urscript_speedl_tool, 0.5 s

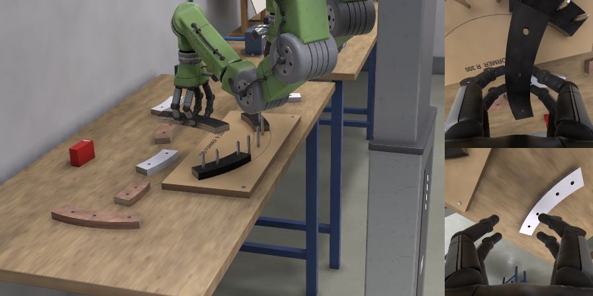R 151 595 2110, 0 100 0, -32 0 95, 65, tips 18 -40 146, 18 41 146, -18 41 147, -18 -40 146. L -100 595 1699, -1 100 0, -56 0 -83, 38, tips 19 26 146, 18 -28 146, -18 -27 146, -18 26 146. Base. Camera 710, -2 37 93, 100 5 0

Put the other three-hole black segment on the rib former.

speedl(in_tool([0.000, 0.000, 0.000, 0.00, 0.00, 0.00]), a=5) # right
rq_move(122) # right
set_thumb([0.000, 0.000, 0.000]) # right
set_index([0.000, 0.000, 0.000]) # right
set_middle([0.000, 0.000, 0.000]) # right
set_ring([0.000, 0.000, 0.000]) # right
speedl(in_tool([0.122, -0.138, 0.003, 0.00, 0.00, 1.31]), a=5) # left
rq_move(209) # left
set_thumb([0.000, 0.000, 0.000]) # left
set_index([0.000, 0.000, 0.000]) # left
set_middle([0.000, 0.000, 0.000]) # left
set_ring([0.000, 0.000, 0.000]) # left
set_base([0.000, 0.000, 0.000])
